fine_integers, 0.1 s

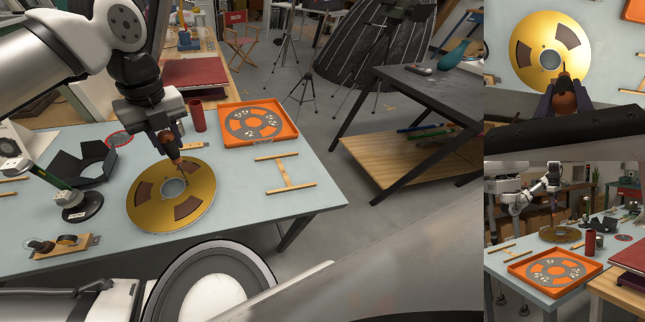R 558 31 190, 1 0 -100, 23 -97 0, 31. Base. Camera 242 -28 454, 61 -23 -76, -36 -93 0
55792,3104,19045,31185,3667,80,3139,0,0,0

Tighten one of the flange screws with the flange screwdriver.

55833,3026,18991,29255,11440,94,2183,-13,-10,-4
